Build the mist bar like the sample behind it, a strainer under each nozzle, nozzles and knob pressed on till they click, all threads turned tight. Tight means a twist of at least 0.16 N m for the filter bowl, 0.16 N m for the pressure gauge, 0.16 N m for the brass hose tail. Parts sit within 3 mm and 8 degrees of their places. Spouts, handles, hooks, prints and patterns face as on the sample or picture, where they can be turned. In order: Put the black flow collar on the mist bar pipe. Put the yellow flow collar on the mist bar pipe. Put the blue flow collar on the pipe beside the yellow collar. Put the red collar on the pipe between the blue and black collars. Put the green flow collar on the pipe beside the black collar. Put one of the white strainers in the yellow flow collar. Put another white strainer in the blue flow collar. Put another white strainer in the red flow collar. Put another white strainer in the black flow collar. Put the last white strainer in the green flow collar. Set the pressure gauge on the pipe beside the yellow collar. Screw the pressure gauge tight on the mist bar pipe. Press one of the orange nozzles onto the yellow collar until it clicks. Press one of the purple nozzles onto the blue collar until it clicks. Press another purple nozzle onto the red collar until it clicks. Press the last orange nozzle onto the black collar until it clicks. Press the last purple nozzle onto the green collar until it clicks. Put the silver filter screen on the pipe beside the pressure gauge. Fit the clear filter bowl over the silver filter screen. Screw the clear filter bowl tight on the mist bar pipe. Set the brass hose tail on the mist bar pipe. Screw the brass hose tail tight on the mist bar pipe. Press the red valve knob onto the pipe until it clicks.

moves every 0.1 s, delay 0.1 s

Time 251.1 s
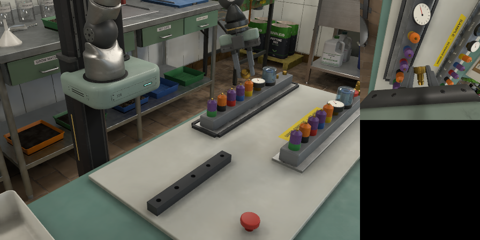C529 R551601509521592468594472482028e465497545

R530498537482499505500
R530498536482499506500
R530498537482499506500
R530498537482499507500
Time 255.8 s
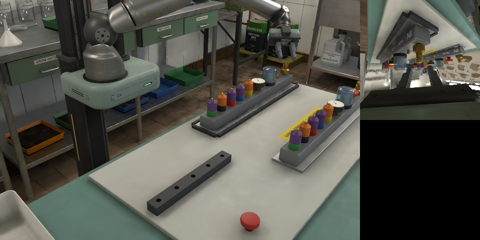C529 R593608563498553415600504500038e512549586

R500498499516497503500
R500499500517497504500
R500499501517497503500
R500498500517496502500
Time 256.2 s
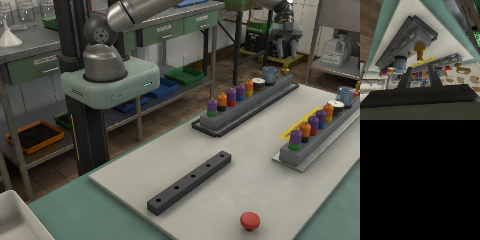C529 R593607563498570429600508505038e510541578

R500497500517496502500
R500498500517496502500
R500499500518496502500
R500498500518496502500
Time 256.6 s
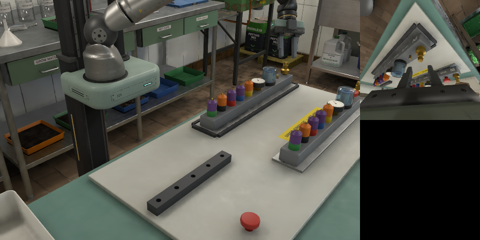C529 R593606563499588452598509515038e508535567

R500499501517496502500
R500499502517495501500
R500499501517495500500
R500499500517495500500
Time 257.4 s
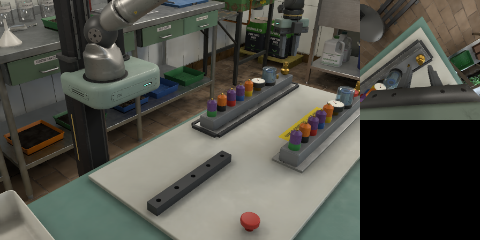C529 R593606564500600498595500531038e505531548

R500510502
R500507501
hold
hold
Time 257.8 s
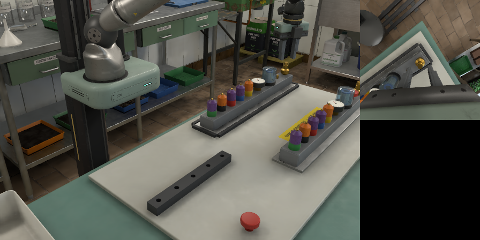C529 R593609565500600500595500531038e506532547

R500508500
R500516500
R500522500
R500524500
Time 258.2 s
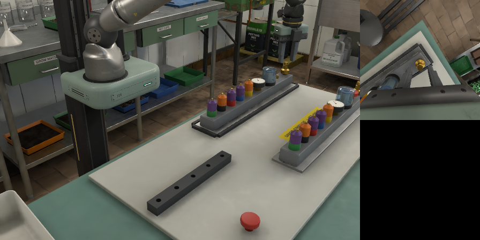C529 R593615565500600500595500531038e507534547

R500521500
R500515501
R499507500
R500502500
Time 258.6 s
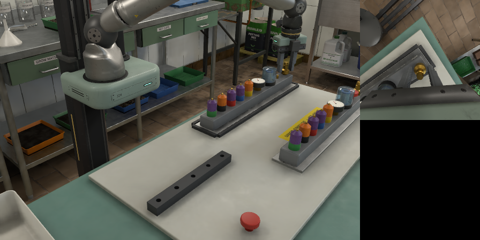C529 R592622565500600500595500531038e508536547

hold
hold
R500500500501499500462
hold
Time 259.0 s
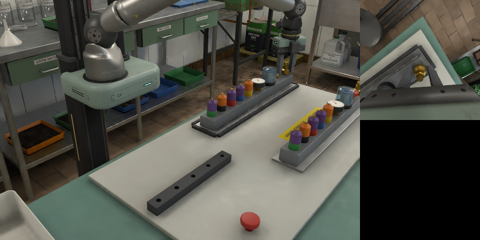C529 R593622565500600500595500532029e508536546

R500500500500500500500
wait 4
R500501500
hold
hold
R500501500500522500500
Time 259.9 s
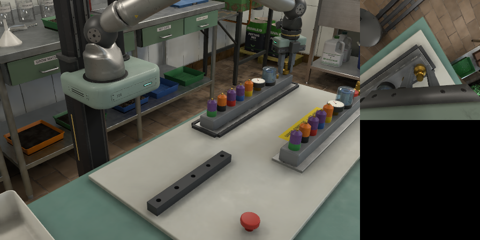C529 R593622565500600501595500532029e508536546

R500501500500543500500
R500501500500549500500
R500501500500550500500
R500501500500550500500
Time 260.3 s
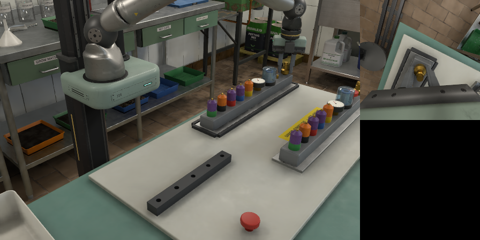C529 R593622565501600500589500454029e508534551

R500501500500550500500
R500501500500550501500
R500501500500550501500
R500501500500550500500
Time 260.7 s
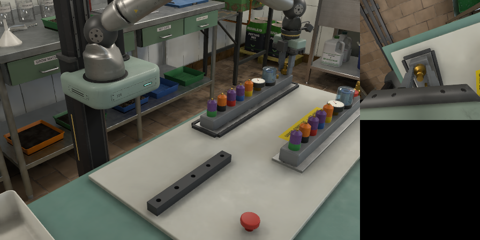C529 R593622565501600500532500405029e507533556

R500501500500550500500
R500501500500550500500
R500501500500551500500
R500501500500551500500
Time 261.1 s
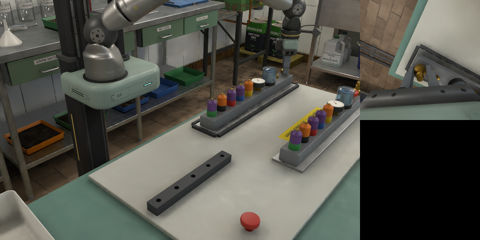C529 R593622565501600500456500410029e507533562

R500501500500550500500
R500501500500550500500
R500501500500550500500
R500501500500550500500
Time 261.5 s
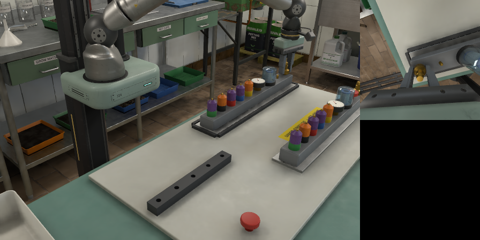C529 R593622565500600500406500466029e507533567

R500501500500550500500
R500501500500550500500
R500501500500550500500
R500501500500550500500
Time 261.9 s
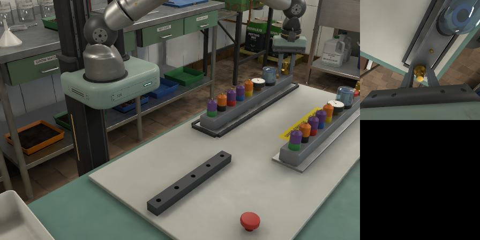C529 R593622565500600500409500541029e507534572

R500501500500550500500
R500501500500550500500
R500501500500550500500
R500501500500550500500
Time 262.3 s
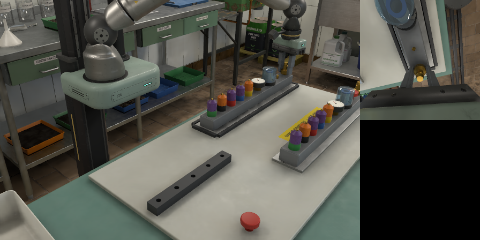C529 R593622565500600500454500589029e507536577

R500501500500546500500
R500500500500528500500
R500500500500510500500
hold
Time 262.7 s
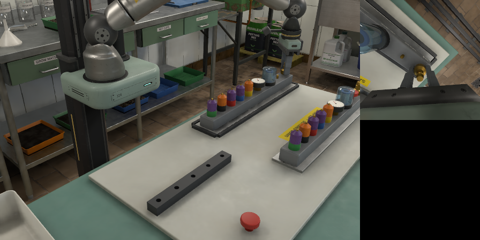C529 R592622565500600500497500600029e507537579

hold
R500500500500500500510
R500500500500500500509
hold
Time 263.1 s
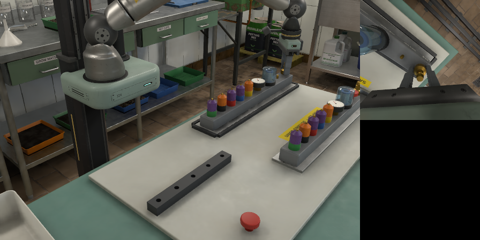C529 R592622565500600500498500600038e507537579

hold
R500500499500496500500
R500500499500477500500
R500500500500458500500
